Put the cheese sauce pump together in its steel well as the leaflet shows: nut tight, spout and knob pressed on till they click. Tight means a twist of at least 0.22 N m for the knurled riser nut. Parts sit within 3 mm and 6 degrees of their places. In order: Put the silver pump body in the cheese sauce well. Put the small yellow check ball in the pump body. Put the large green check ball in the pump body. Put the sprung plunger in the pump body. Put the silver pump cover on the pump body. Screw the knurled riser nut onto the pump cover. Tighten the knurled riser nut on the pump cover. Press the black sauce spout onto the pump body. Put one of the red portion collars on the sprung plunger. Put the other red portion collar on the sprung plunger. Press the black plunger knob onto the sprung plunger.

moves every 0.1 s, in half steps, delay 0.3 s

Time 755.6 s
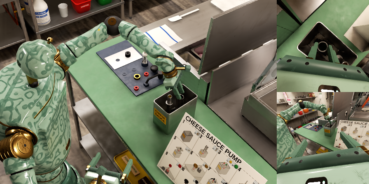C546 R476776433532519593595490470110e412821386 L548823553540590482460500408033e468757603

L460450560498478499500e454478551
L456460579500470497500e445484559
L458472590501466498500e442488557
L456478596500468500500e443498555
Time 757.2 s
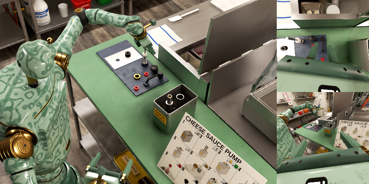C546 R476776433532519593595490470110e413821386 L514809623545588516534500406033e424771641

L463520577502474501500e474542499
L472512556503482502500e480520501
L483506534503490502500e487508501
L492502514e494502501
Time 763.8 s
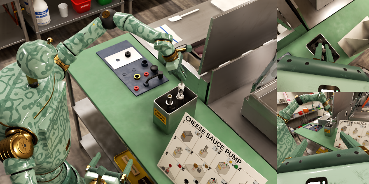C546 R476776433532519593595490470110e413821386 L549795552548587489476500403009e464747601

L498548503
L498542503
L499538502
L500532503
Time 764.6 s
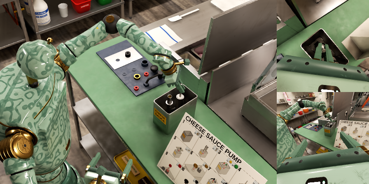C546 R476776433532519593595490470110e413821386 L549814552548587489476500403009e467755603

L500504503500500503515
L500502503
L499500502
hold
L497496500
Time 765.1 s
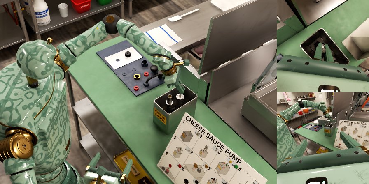C546 R476776433532519593595490470110e413821386 L549815552548587488476500403011e467755603

hold
hold
hold
hold
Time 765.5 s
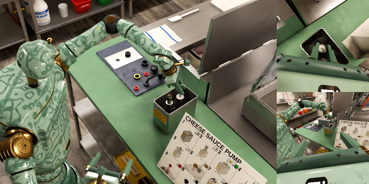C546 R476776433532519593595490470110e413821386 L549815552548587489476500403024e467755603

L489480502500500500528
L477462505
L460446518
L447438533
L438448552e444486561
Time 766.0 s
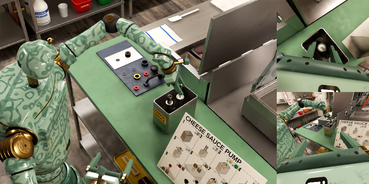C546 R476776433532519593595490470110e413821386 L548812553548587489476501403052e466754604

L434466568e440504570
L439488579
L440502585
L441510586
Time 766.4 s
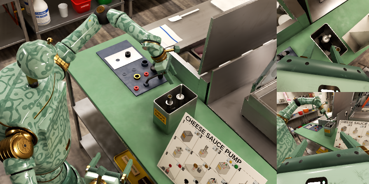C546 R476776433532519593595490470110e413821386 L536801562548587489476501403052e456749614

L444514585
L448514576
L456510565
L470508545
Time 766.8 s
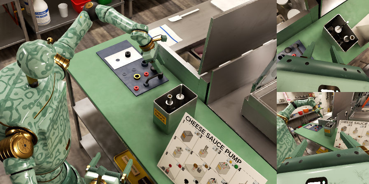C546 R476776433532519593595490470110e412821386 L523801580548587489476501403052e441755629

L481506526
L492502511
hold
hold
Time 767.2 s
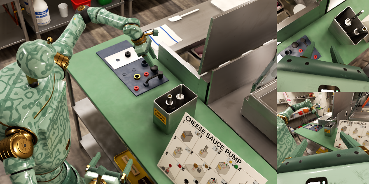C546 R476776433532519593595490470110e412821386 L516803592548587489476500403052e429766638

hold
L498500503
L498502506
L499502512502502501500
L501504520503504502500
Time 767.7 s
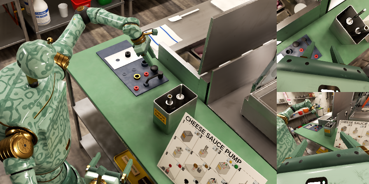C546 R476776433532519593595490470110e413821386 L515803594548587489476501403052e428767639

L500504527505504503500
L500506532505504503500e492494501
L498508538504504505500e486488502
L496506547505506506500e489492502
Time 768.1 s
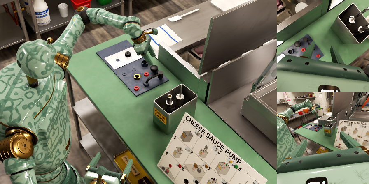C546 R476776433532519593595490470110e413821386 L515804596546588489475502403052e428768639

L495508553505506506500e492496501
L494512557505506506500e485498504
L490514562505508506500e485498504
L487514567504508508500e483492503
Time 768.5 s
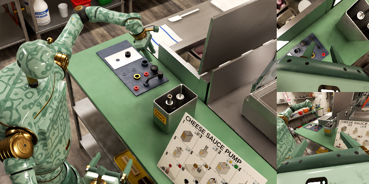C546 R476776433532519593595490470110e413821386 L514806606542590491471504405052e426767640

L482514570503508507500e479498505
L479516574503508507500e479500505
L477520574501510506500e482500504
L471522575501510506500e477504505
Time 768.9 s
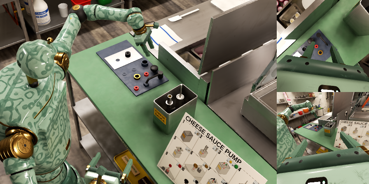C546 R476776433532519593595490470110e412821386 L512809621537593491465505407052e422766641

L467524574499510504500e477508505
L465528573498510503500e477510505
L462530571496510502500e481512506
L460532567496512502500e479516505
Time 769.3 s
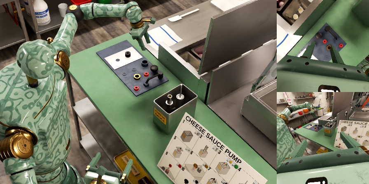C546 R476776433532519593595490470110e412821386 L507813636533594489459504409052e417767642

L458536563497512500500e484518506
L459536557496510499500e482520504
L458536551494510498500e487522505
L459538547495512497500e483520503
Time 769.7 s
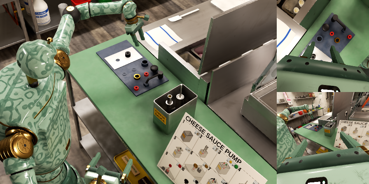C546 R476776433532519593595490470110e412821386 L498820653531593483450500413052e412770643

L460540543495512497500e486522502
L464538536495510497500e493520503
L466536530496510495500e493516503
L469534527498510496500e492520501
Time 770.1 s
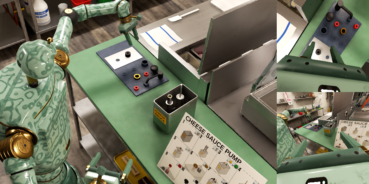C546 R476776433532519593595490470110e413821386 L490828663532592477444498417052e408775644

L472530522498510496500e494520501
L477528518498508496500e497516500
L480526515499506494500e494512501
L482520512499506494500e494510501
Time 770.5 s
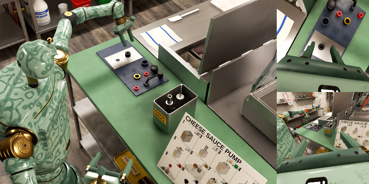C546 R476776433532519593595490470110e413821386 L482837671533590470437498423052e406779645

L486516510500506497500e499512502
L491512506500504497500e502508501
L492508504e499504502
L493506503500502500500e499506502
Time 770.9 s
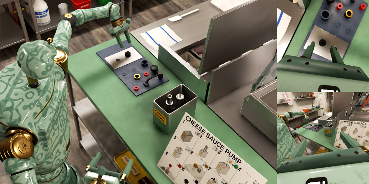C546 R476776433532519593595490470110e413822386 L478843674535588468433500426052e405782645

hold
hold
hold
L503514495
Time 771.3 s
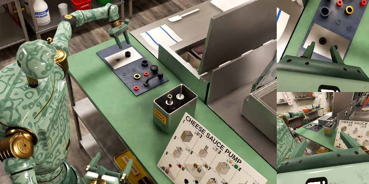C546 R476776433532519593595490470110e413821386 L476845675535587467431500428052e405784645

L509532491
L512544486500502500500
L513546485
L512538486
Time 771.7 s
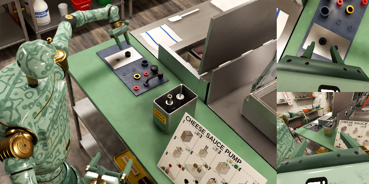C546 R476776433532519593595490470110e413821386 L477846674535587467431500428052e406784645

L510528490
L505514493
L501504498
hold
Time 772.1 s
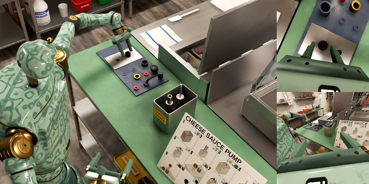C546 R476776433532519593595490470110e413821386 L480856671535587466430500428052e410785644

hold
L500498500500500500460
L500498500500500500460
L498498499500500500460
L498498499500500500490
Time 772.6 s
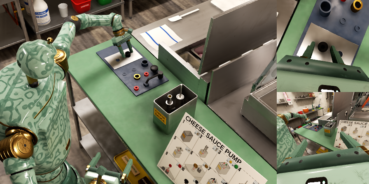C546 R476776433532519593595490470110e413821386 L481858671535588466430500428052e411785644

L500498500500500500490
L500498500500500500490
hold
hold
hold
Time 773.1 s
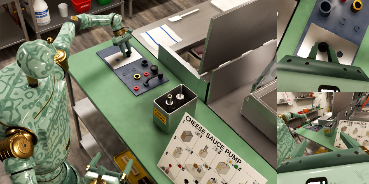C546 R476776433532519593595490470110e413821386 L481857671535588466430500428031e411785644

hold
L498478499
L502456494
L514440470
L528432444498498499500
L537436428
L541446419500498500500
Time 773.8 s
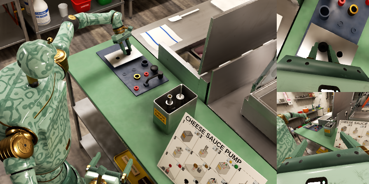C546 R476776434532519593595490470110e413821386 L481851670535588467430500428031e408784645

L544452414500498500500e502502501
L544454414498498499500
L545454412497498500500
L544456411497498500500
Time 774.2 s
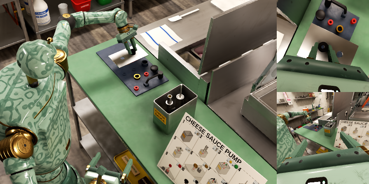C546 R476776433532519593595490470110e413821386 L490839653535588468432501427031e404782645

L543456413498498499500
L544456414
L544454414
L544454414500498500500
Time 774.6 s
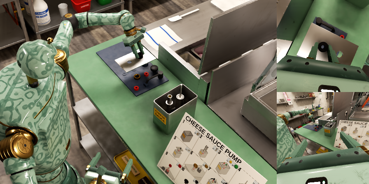C546 R476776433532519593595490470110e413821386 L499830636536588468433500426031e408782645

L544456414
L543456413498498499500
L543454413498498499500
L543454415500498500500
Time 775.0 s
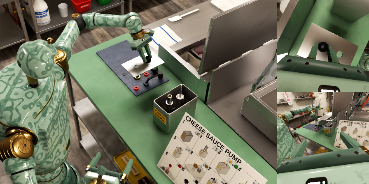C546 R476776433532519593595490470110e413821386 L509821618536588469434500425031e418781643

L543456415500498500500e569478473
L544456414498498499500
L543454415498498499500
L540456416500498500500
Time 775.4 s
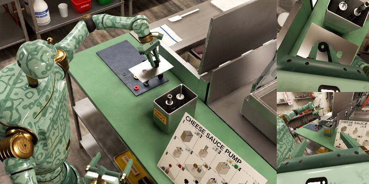C546 R476776433532519593595490470110e413821386 L520810596537588469436500424031e433779639

L536460425
L530468440498498499500
L521476461
L508486479
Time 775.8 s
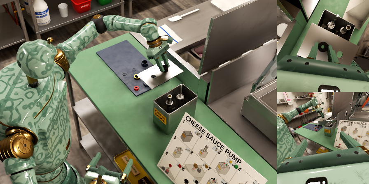C546 R476776433532519593595490470110e413821386 L530801577537588470437500422031e448774630

L501492491
hold
hold
hold
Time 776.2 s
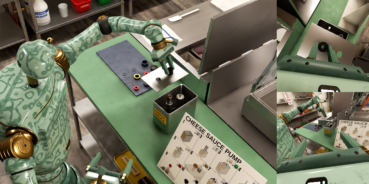C546 R476776433532519593595490470110e413821386 L534797569538588470437500422031e456771623

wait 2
L509498487
L522500472
L536500457502498501500
L543500450
L540502450
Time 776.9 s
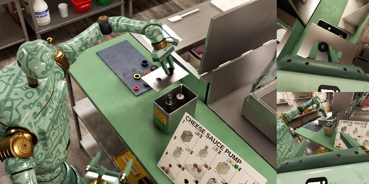C546 R476776433532519593595490470110e413821386 L534797569538587469437500422031e457771622

L532504459
L520510475500498500500
L508516489
L501522496
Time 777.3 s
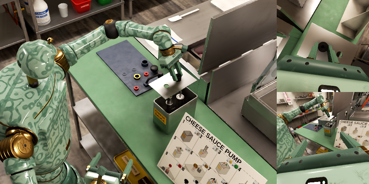C546 R476776433532519593595490470110e413821386 L544798558537588471438500421031e465770612

L498526499
L497528500
L498526499
L498514499
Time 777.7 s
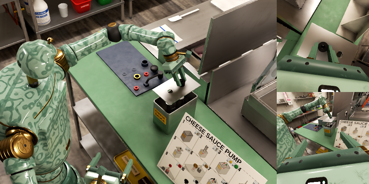C546 R476776433532519593595490470110e413821386 L547801555537588471439500421031e468771608

L497502500500502500500
hold
hold
hold
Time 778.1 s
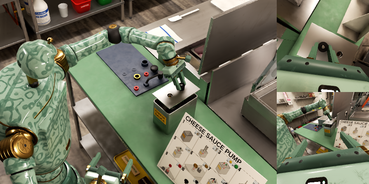C546 R476776433532519593595490470110e413821386 L547808554537588471439500421031e468774609

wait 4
L498498499
L498502499
L498508499
L499508502
L499508502
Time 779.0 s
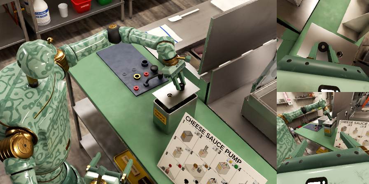C546 R476776433532519593595490470110e413821386 L547808554537588471438500421031e468774609

L497508500
L497508500
L497508500
L497508500
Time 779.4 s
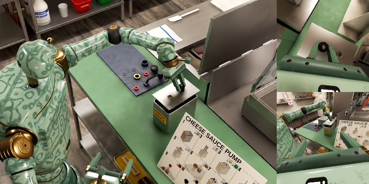C546 R476776433532519593595490470110e413821386 L547810554537588471438500421031e468775609

L499508502
L499506502
L498508499
L498508499
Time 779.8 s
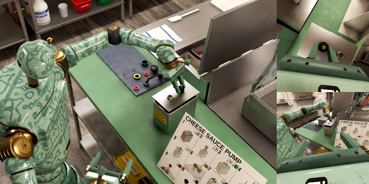C546 R476776433532519593595490470110e413821386 L547813554537588471438500421031e468776610

L497508500
L497508500
L497508500
L497506500
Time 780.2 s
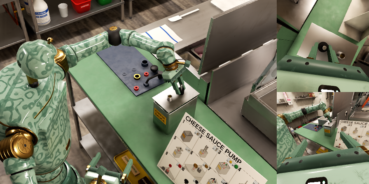C546 R476776433532519593595490470110e413821386 L547815554537588471438500421031e468778610

L497508500
L498508499
L498508499
L497508500
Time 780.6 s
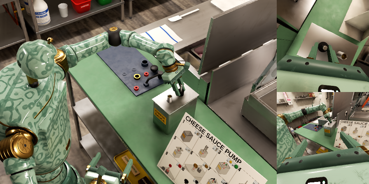C546 R476776433532519593595490470110e413821386 L547817554537588471438500421031e468779610

L497498500500500500500
hold
hold
hold
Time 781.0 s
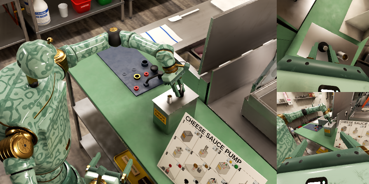C546 R476776433532519593595490470110e413821386 L547819554537588471438500421031e468780610

hold
hold
L500498500500500500515
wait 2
L497500500
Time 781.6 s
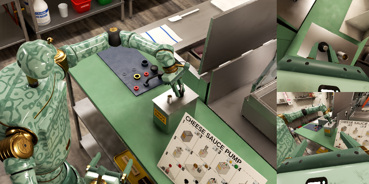C546 R476776433532519593595490470110e413821386 L547819554537588471439500421031e468780610

hold
hold
hold
L493480507500500500503
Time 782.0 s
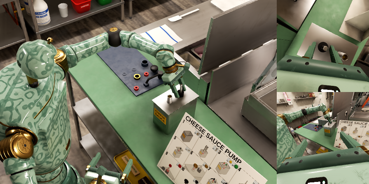C546 R476776433532519593595490470110e413821386 L547819554537588471439500421046e468779610

L483464517500498500500
L470464532502490501500
L461476544504480505500
L467492543504472508500
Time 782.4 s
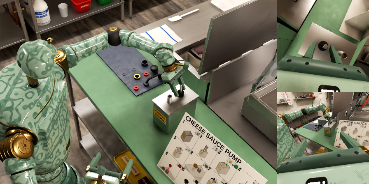C546 R476776433532519593595490470110e413821386 L547818555537588471439500421046e467779611

L475506539501468508500
L476514537500466510500
L472516539502464511500
L469518544502464511500
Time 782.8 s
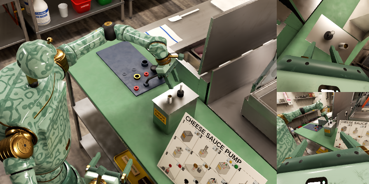C546 R476776433532519593595490470110e413821386 L539813564538590479453499412049e462776617

L468520546503466510500
L465524549503466510500
L464526551503466510500
L461526555502464511500
